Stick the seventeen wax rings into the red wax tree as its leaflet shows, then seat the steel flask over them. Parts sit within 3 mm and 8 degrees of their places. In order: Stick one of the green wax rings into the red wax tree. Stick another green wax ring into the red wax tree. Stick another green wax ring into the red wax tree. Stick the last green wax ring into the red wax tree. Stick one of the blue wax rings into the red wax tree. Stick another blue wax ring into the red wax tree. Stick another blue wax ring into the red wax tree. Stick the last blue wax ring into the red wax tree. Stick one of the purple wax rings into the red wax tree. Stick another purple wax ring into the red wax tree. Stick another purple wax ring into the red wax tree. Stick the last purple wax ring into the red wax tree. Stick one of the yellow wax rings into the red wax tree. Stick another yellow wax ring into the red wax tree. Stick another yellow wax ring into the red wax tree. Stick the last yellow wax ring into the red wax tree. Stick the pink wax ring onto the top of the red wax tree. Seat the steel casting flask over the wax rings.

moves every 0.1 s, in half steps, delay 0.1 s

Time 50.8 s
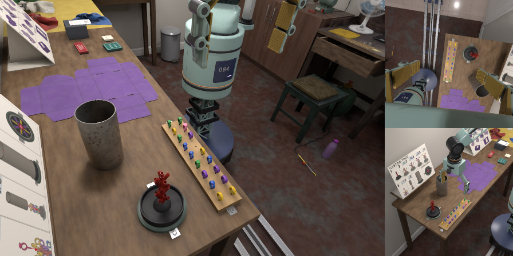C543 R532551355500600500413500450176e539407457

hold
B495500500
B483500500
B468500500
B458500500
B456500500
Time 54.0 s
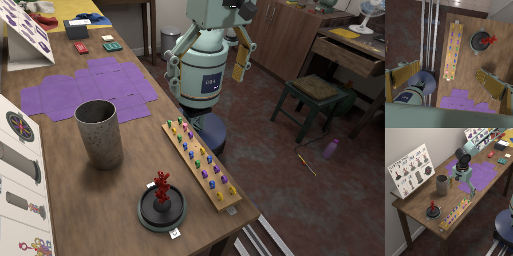C543 R521581375500600500413500450176e528437477

R499502498
hold
R500500500500500500460
R494512511495500498460
R485530526489500494460
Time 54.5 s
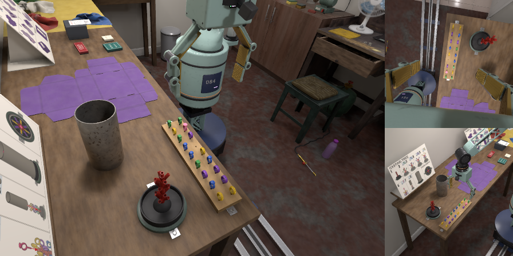C543 R521582375500600499413500450167e527436477

R478544538485500491460
R474554546485500491460
R472558550485500491460
R472560551485500491460
R472560551486500493460
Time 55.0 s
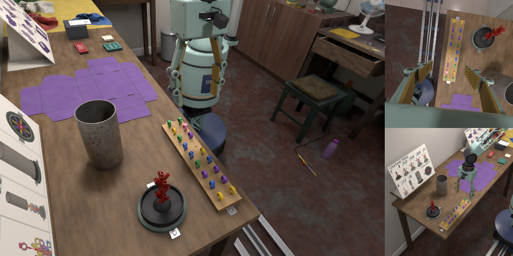C543 R514597388509599485413500450096e521433485

R473560549486502493460
R475554544488502492460
R478550538490500493460
R481546537491500495500
R483542531492500497500
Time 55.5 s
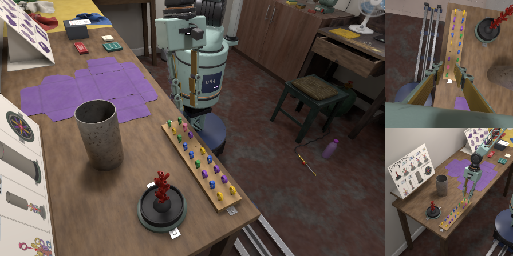C543 R508612399515595473413500451027e513434486

R487538525494500496500
R488536523494500496500
R489534520494500496500
R494530516491500495500
R496528511491500495500
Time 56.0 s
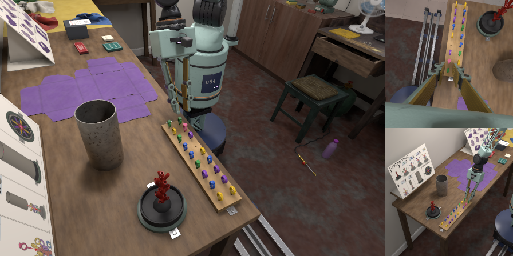C543 R505622405519592466413500451027e506437481

R496518506492500497500
hold
hold
R500500500
hold
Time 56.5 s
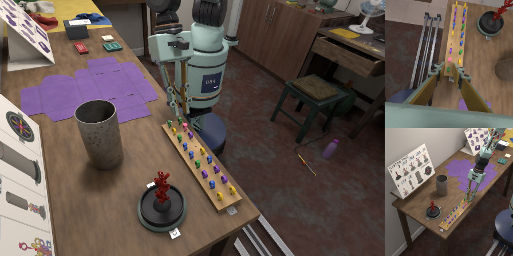C543 R504624406521591463413500451027e504438480

R500508500
R500522500
R499532498
R498532501
R499528503
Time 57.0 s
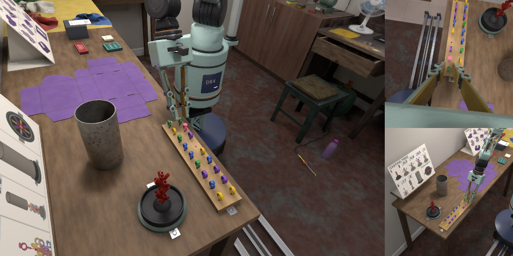C543 R504630406521591463413500451027e501442474

R500522500
R500512500
R500504500
hold
hold
hold
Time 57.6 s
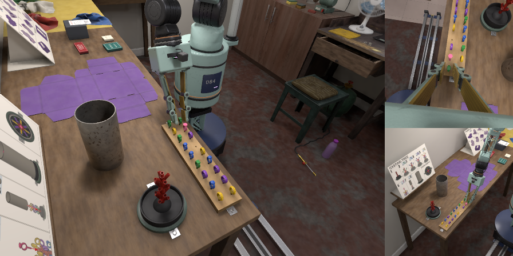C543 R504633406521591463413500451027e500444471

R500500500500500500473
hold
hold
hold
hold
hold
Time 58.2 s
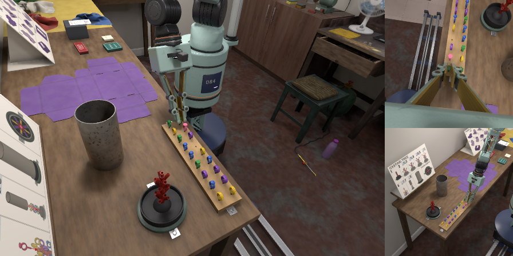C543 R504633406521591463413500451009e500444471

R500492500
R500474500
R500464496500496500500
R501468488503488501500
R502474484505484502500
